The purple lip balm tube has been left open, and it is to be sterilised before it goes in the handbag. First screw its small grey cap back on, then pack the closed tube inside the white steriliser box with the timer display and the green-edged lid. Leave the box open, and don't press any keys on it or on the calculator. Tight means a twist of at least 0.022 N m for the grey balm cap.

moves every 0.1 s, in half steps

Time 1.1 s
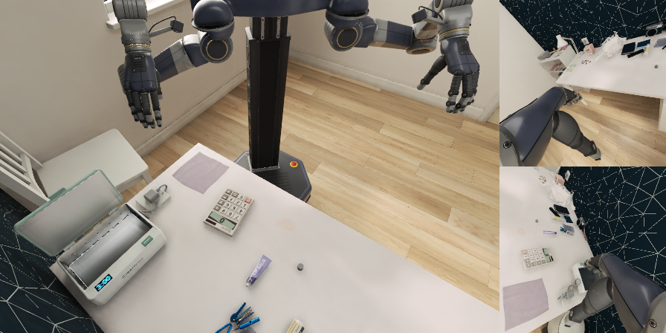C550 R436609391500600500515500401096t515488623i521606624m504606625r487607622l472604602e400621447 L620607397492599489479510597096t515512623i521394624m504394625r487393622l472396602e647608483

R499500502 L499498502
hold
Li501500500r500511501l500502501
Li502500500m501500500r500542494l502524507
Lm502500500r502564467l506554496
Lr503551448l507561468
Li501500500r502524456l505539455
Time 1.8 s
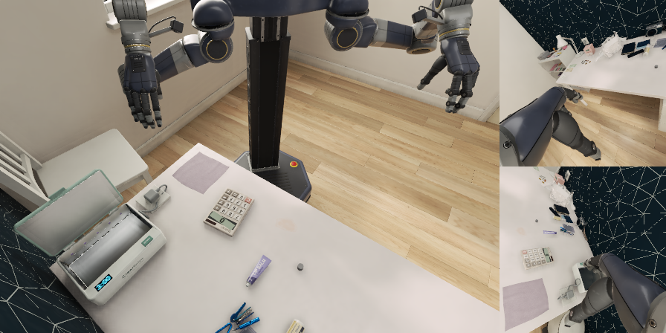C550 R435609391500600500515500401096t515488623i521606624m504606625r487607622l472604602e400621447 L620607397492599489478510597096t515512623i523394624m506394625r489457591l477450598e647607483

Lr501504479l501511465
Ll500499483
Lr500500498
Rm500498500 Lr500499496l501500497
Ri498500500m500481499r500489501l500498501 Lr500499496
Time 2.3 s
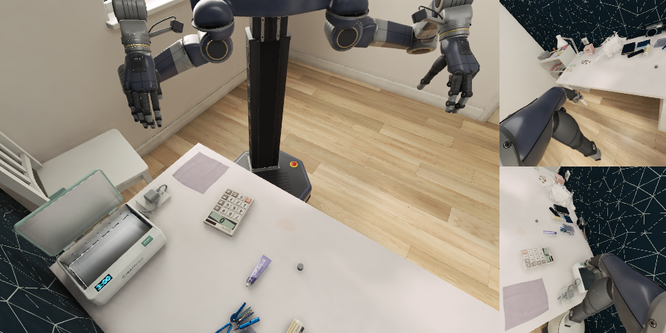C550 R435609391500600500515500401096t515488623i521606624m504606625r487607622l472604602e400621447 L620607397492599489479510597096t515512623i524395624m506394625r490460569l479461560e647607483

Ri496500500m500456485r500458494l502476507 Lr500500498
Ri495500500m502445462r502437467l506446496 Lr500500499
Rm502458456r503449447l507439468
Ri498500500m502482469r502476456l505461455
Rr501496479l501489465
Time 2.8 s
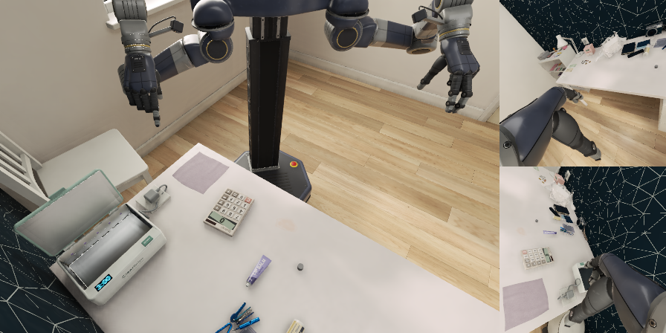C550 R435609391500600500515500401071t515488623i516604624m506544582r490540574l479538577e400621447 L620607397492599489479510597096t515512623i524395624m506394625r490460567l479461560e647607483

Rm500499494l500501483
Rt500501500i500499500m500500495r500501495 Lt500499500i500501500m500501500
R506504496499498502500t500509501i500491501l501500497e499496504 L490508492t500491501i500512501m500509500
R514510486497496503500t500513501i500488501e497492509 L472518477t500489501i500515501m500512500
R520518475497494503500t500515501i500485501e497490509 L456528463501500498500t500485501i500513500m500512500
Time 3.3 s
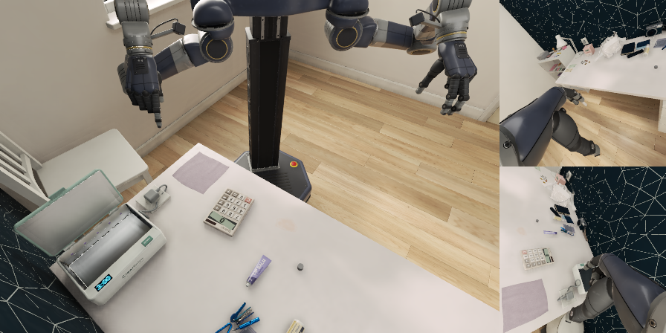C550 R437610390498600499517500401059t515496624i516597625m506544574r490540566l479539560e399621448 L618609394492599489479510597086t515505624i524405626m506402625r490460567l479461560e647608480

R523522468497492503500t500513500i500486500e495488509 L444536450503502499500t500488500i500511500m500512500
R528524464496490505500t500513500i500487500e498494495 L436538442503502499500t500487500i500512500m500512500
R532528459496490505500t500505500i500496500l500500499e504504478 L432538441t500486500i500513500m500512500
R536530456494490504500t500510500i500492500m500500498r500500498l500500498 L430538440501500498500t500487500i500512500m500512500
R536528456493490506500t500501500i500498500m500499500r500499500l500500499 L433540439501502498500t500489500i500510500m500512500
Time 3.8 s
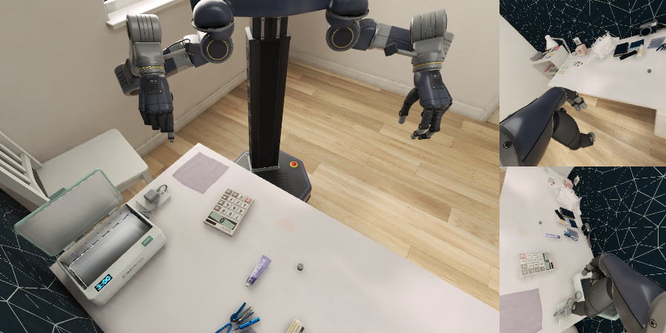C550 R445618378494600496525498403036t515511624i516581625m506544574r490540566l479539559e400620444 L600619378493599491479507598047t515484624i524424625m506420625r490460566l479461560e646605461

R536528456493490506500t500506500i500493500m500500499r500500499 L433538439501502498500t500491500i500505500m501511500
R536528454496490505500t499500500i500501500m500500501r500500501l500500501 L432538441t500498500i500503500m501505500e473494418
R536528454496490505500 L430538440501500498500t500497500m500503500
R536526454493490506500t500499500i499503500 L431536438i500503500r500500499l500500499
R536526456493492506500e514504469 L433536439501502498500t500493499i500505499m500504499r500500498l500500498
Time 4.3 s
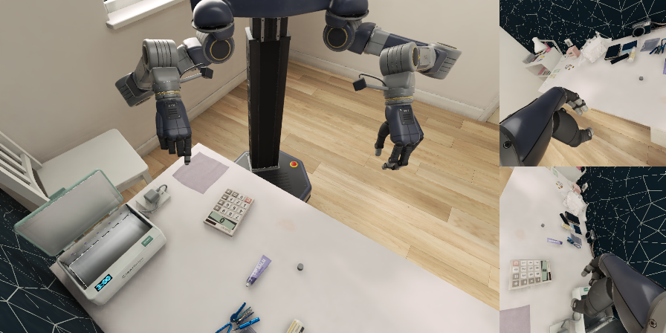C550 R455626365489599491535496406032t515515624i515579625m506544574r490540566l478539559e403623434 L581630361495600493480506598031t515477624i524431625m506430625r490460566l479461560e638605437

R536528456496492505500e519508465 L432538441t500498500i500501500m500502500r500500499l500500499
R536528454496490505500e525518460 L432538441500500500500t500501500i500498500m500499500r500500501l500500501
R536526454494490504500 L433538439500500500500m500498500r500500501l500500501
R536526454494490504500 L433538439501502498500
R536526456495490507500 L432538441e433504444
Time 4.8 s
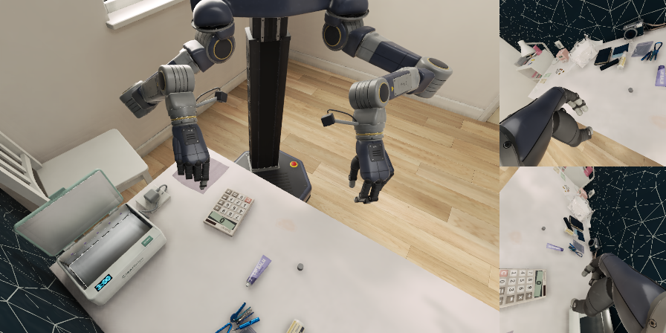C550 R464634351485598487543494410032t515514624i515579625m506544574r490540566l478539559e409625424 L563641343496600495482504598030t515476624i524430625m506431625r490460566l479461560e622607419

R536526456495492507500 L434540442500500500500e431504449
R538526454494492504500 L435542440501500498500e426510453
R537528456494490504500 L437544440501502498500e420508456
R535528457494490504500 L436544442503502499500
R532524460494490504500 L438548443
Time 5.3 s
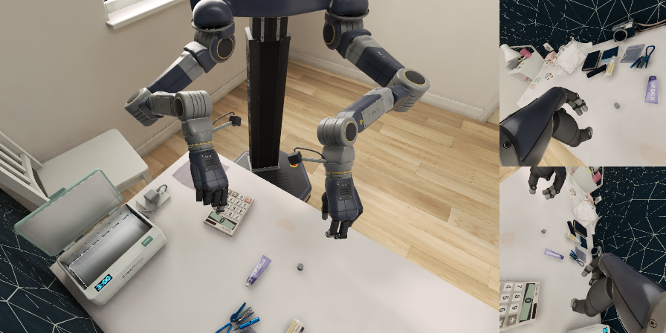C550 R474642337482597482551493414032t515514624i515579625m506544574r490540566l478539559e416626415 L544654326498600498483502599031t515476624i524430625m506430625r490460566l479461560e601608406

R528520465496492505500 L441550446500502500500
R523516472496494505500 L451550454501502498500
R521514478497494503500 L462548465501502498500
R520512482497494503500 L476544478
R516510485 L490538488500500500500
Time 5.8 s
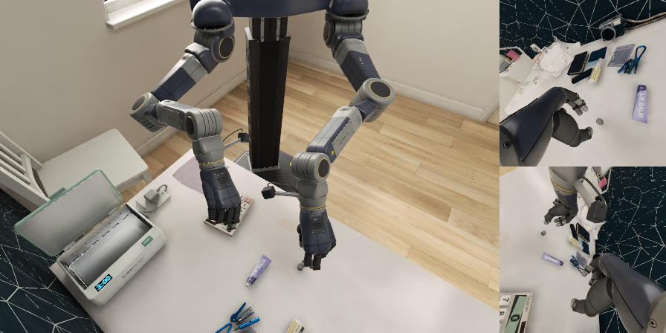C550 R480647329479595478557493418032t515514624i515579625m506544574r490540566l478539559e421626410 L531667315500600499485500599031t515476624i524430625m506430625r490460566l479461560e580612401

R512506491497498501500 L498524495
L500510500500500500500
hold
hold
hold
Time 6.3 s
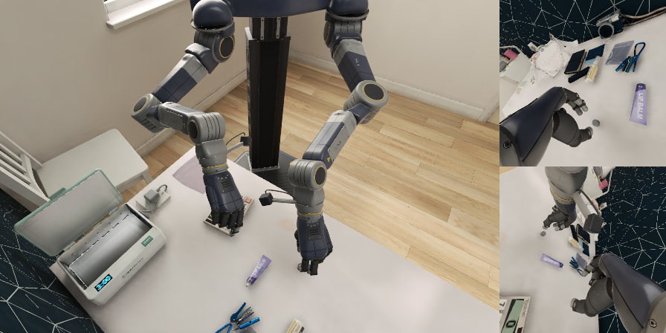C550 R481648328479595477558493419032t515514624i515579625m506544574r490540566l478539559e422627409 L530671314500600500485500599031t515476624i524430625m506430625r490460566l479461560e577613402

R502498501
hold
L502496505
hold
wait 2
L503526499
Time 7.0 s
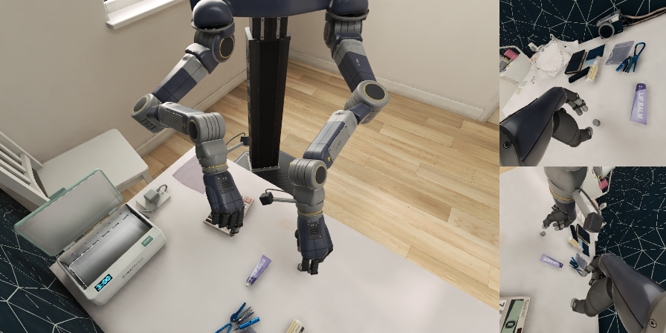C550 R481648327479595477558493419032t515514624i515579625m506544574r490540566l478539559e422627409 L531671314500600500485500599031t515476624i524430625m506430625r490460566l479461560e578613402

L501552496
L501554498e477516504
L500542500
L502530501
L500524504
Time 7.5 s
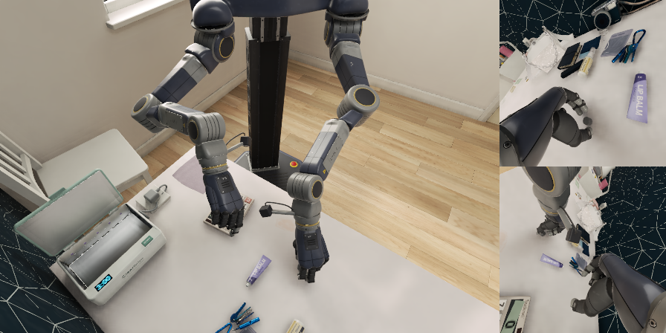C550 R481648327479595477558493419032t515514624i515579625m506544574r490540566l478539559e422627409 L530683313500600500485500599031t515476624i524430625m506430625r490460566l479461560e573618403

L503512503
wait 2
Lt500499500
Lt500495500i500504500m500503500
L501498503m500504500
L504494501t500494500i500504500m500504500
